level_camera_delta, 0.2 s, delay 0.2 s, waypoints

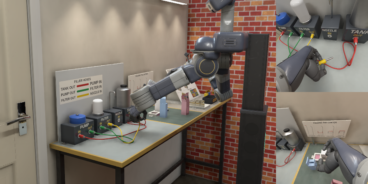R 225 305 2043, -43 76 -48, -75 0 67, 19, tips 17 23 106, 17 71 108, 6 43 74, -10 40 66, -21 39 60. L 11 483 1681, 22 91 35, 96 -25 7, 3, tips 18 -33 106, 18 -59 108, 7 -45 64, -10 -42 56, -22 -42 51. Base. Camera 534, 0 18 98, 100 -1 0

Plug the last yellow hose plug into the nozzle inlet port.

R499501500501502500501t500500501i500500500m500500499r500501500l500500500 L485502515502469487497t500497498i501504498m500500500r500501500l500500501 B501500499
